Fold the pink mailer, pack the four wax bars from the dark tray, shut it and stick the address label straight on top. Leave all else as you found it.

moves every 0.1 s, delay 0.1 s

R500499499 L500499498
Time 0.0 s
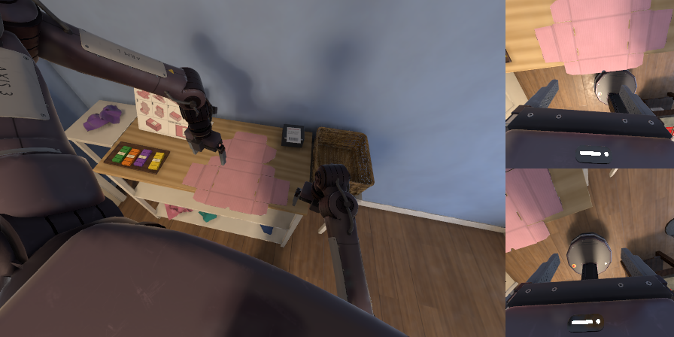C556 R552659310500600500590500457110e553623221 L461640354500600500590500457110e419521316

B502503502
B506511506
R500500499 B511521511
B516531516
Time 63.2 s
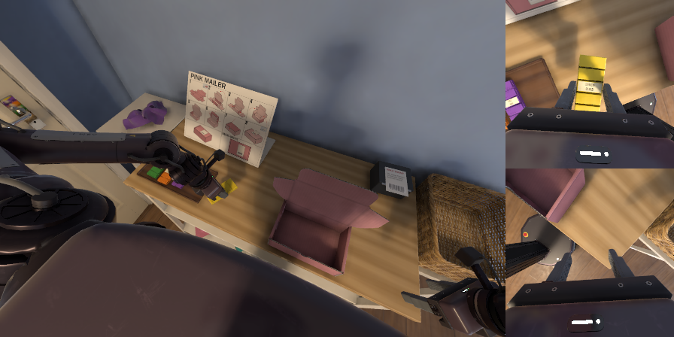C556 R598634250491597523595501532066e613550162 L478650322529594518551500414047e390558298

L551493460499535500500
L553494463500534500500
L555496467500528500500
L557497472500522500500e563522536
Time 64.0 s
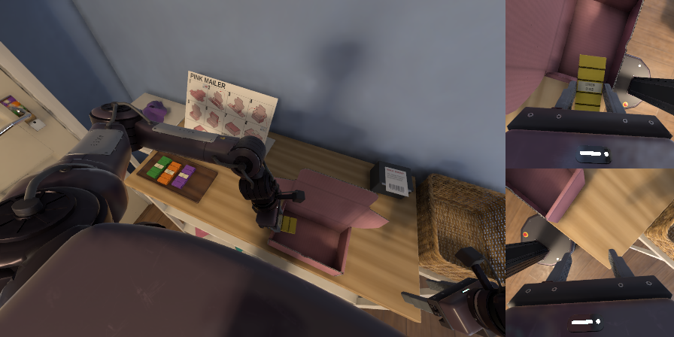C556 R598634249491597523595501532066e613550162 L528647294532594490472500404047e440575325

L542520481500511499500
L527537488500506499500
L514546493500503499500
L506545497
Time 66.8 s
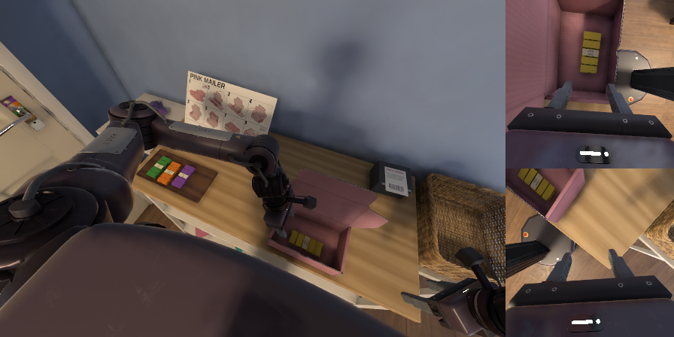C556 R598634249491597523595501532066e613550162 L521647296531594486458500409062e424570322

L439499525500496500497
L441500529500486500500
L443502533500475500500
L444503536500467500500
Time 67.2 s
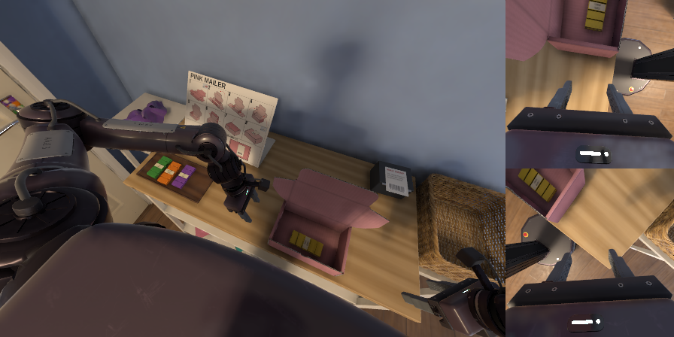C556 R598634249491597523595501532066e613550162 L495647309533594491472500404062e398561307

L444503537500464500500
L444503537500462500500
L445502537500462500500
L446502538500462500500
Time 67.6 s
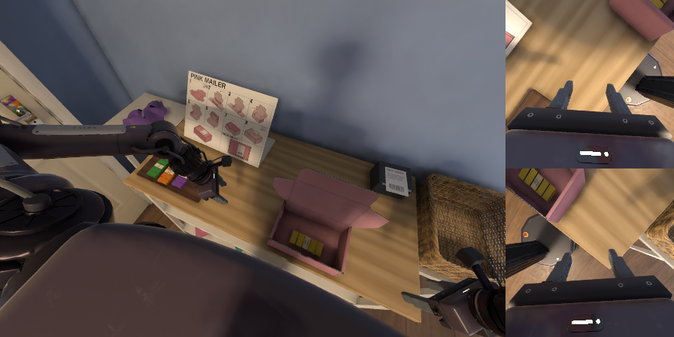C556 R598634250491597523595501532066e613550162 L471649326533594509528500404059e385551290

L446503538500462500500
L446503537500462501500
L446504536500463501500
L449510533501470500500
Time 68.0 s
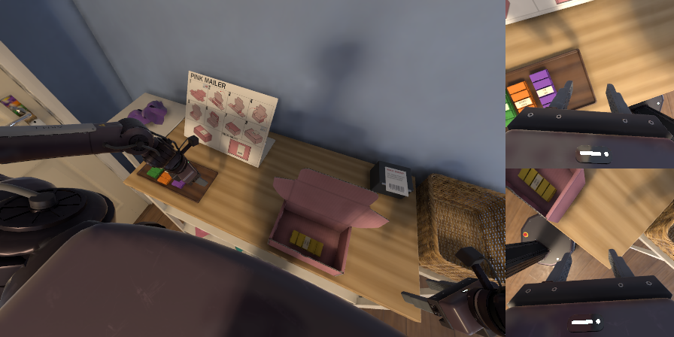C556 R598634250491597523595501532066e613550162 L447650343522594525576499435059e382546284

L454516527501478500500
L466518518500488500500
L481516509500496500500
L492509503
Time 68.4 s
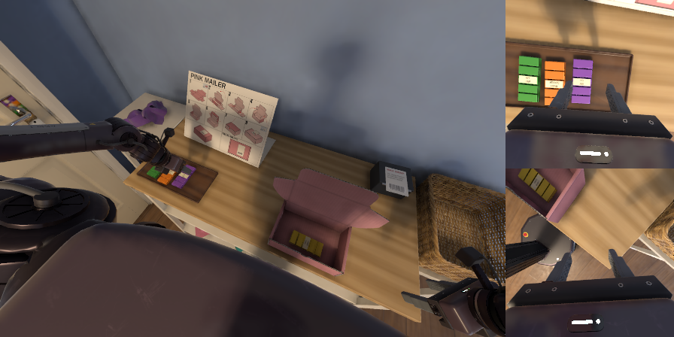C556 R598634250491597523595501532066e614550162 L429657354515594530591499459059e383547285

hold
hold
hold
hold
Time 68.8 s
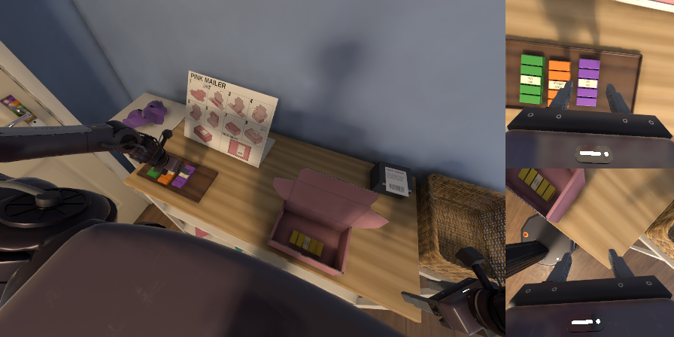C556 R598634250491597523595501532066e613550162 L428659354514594531591499459059e382547285

hold
L501499499
L502499499
hold
hold
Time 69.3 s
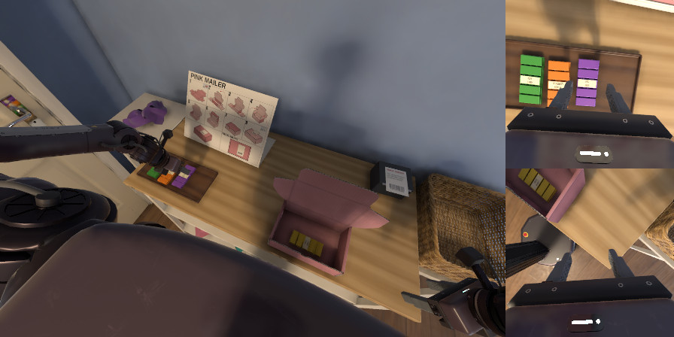C556 R598634250491597523595501532066e613550162 L429659354514594531591500459059e383547285

hold
L499507499
L499516499
L500522500
L500524500
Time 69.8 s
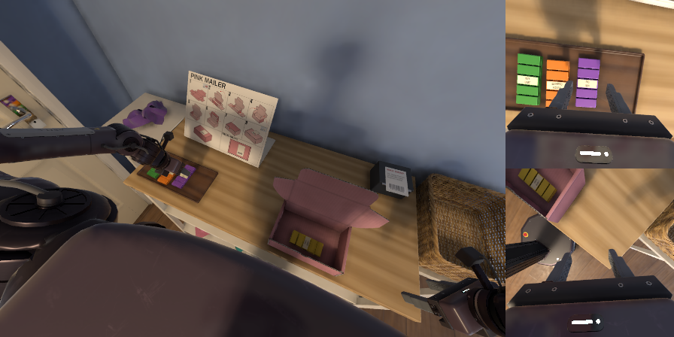C556 R598634250491597523595501532066e614550162 L429663354515594531591499459059e384550288

L500520499
L500512499
L499505498
hold
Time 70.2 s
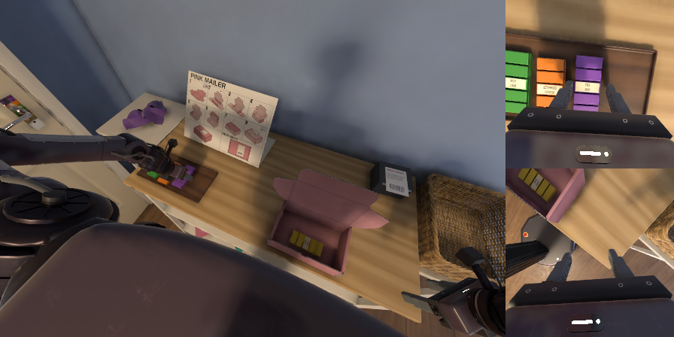C556 R598634249491597523595501532066e613550162 L429671354514594531591499459059e385553290

hold
L500499500500500500480
hold
hold
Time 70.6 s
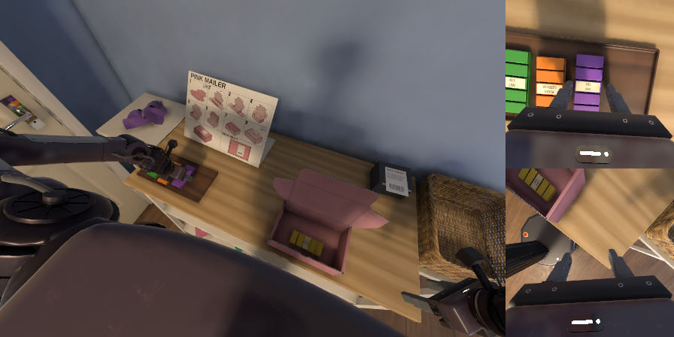C556 R598634250491597523595501532066e613550162 L428671354514594531591499459059e385553291

hold
hold
hold
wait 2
L503482497501500500490
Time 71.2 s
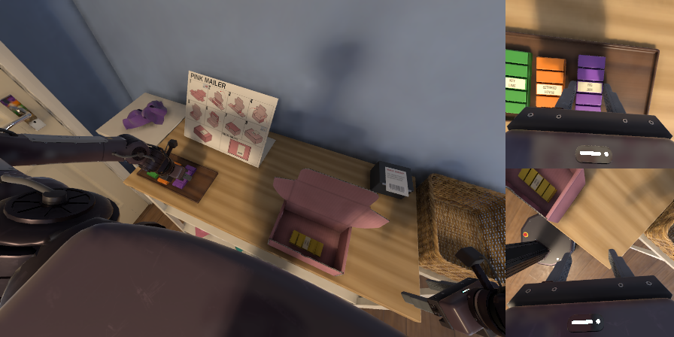C556 R598634249491597523595501532066e613550162 L428671354514594531591499459047e385553291

L508465495501501500500
L516457489500506501500
L526460482499513500500
L539473474500523500500
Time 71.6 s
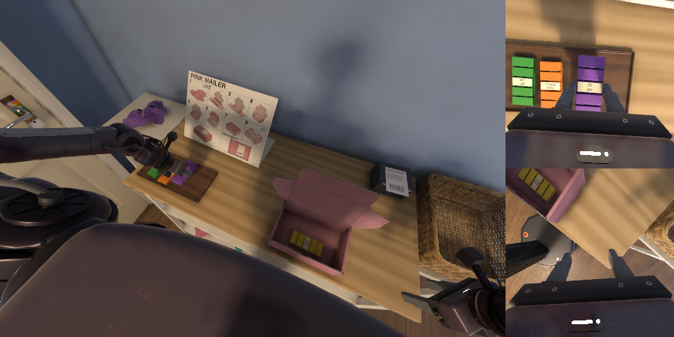C556 R598634250491597523595501532066e613550162 L436655350517594530587500450047e382546284

L550487466500531500500
L555494462500535500500
L555495461499537500500
L555495461499537500500
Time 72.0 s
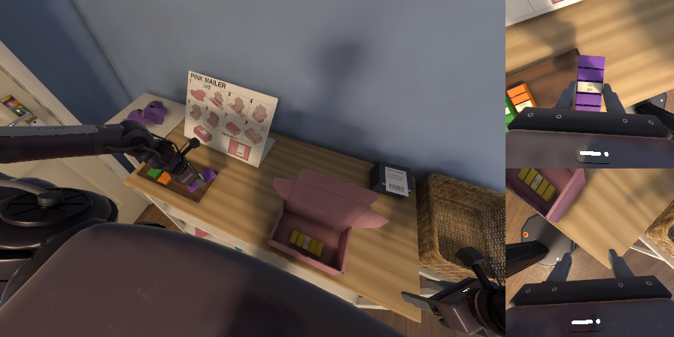C556 R598634250491597523595501532066e614550162 L459651334529594517550500414047e383548287

L554494462500536499500
L554494461500536499500
L555495461500536500500
L555495462500535500500e535529540
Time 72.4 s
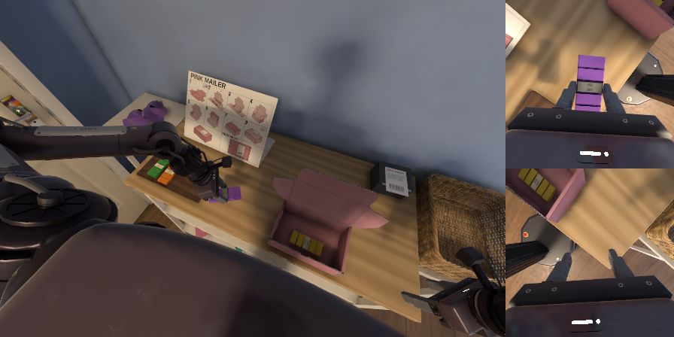C556 R598634250491597523595501532066e613550162 L483649317534594499497500400047e391559299

L555494463500533500500e544527542
L556495466500525500500e551527540
L558497469500516500500e559527536
L560497472500507500500e564524531
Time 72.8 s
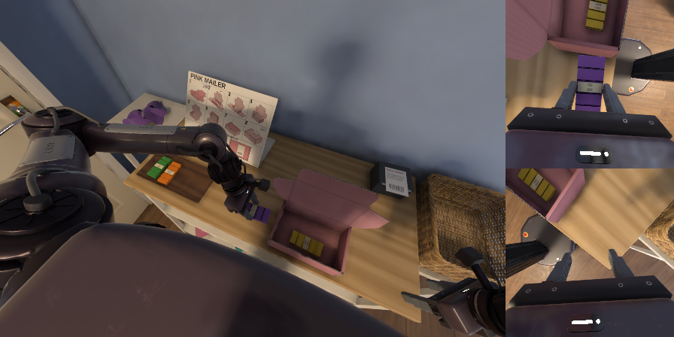C556 R598634249491597523595501532066e613550162 L508647302531594486459500409047e413571316

L561497473e568521524
L561498474e570518516
L559500474e568514509
L549513479
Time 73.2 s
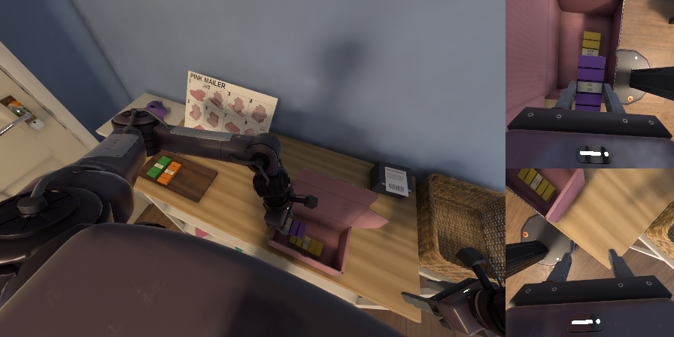C556 R598634249491597523595501532066e613550162 L534647291530594485458500409047e444579324

L536528484
L521540490
L509543495
L502534498
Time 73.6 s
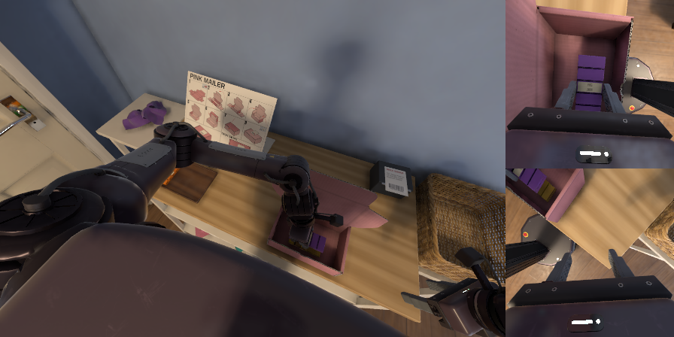C556 R598634249491597523595501532066e612550162 L546663286530594485458500409047e455587320

L499522500500500499515
L499510500
hold
hold
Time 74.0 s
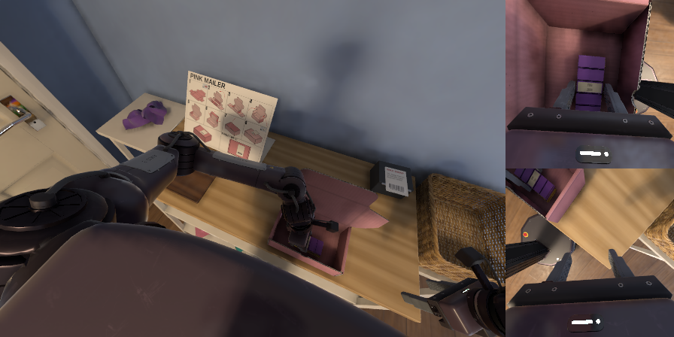C556 R598634249491597523595501532066e613550162 L546669286531594485458500409062e455590319

hold
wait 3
L498500500
L497500500
hold
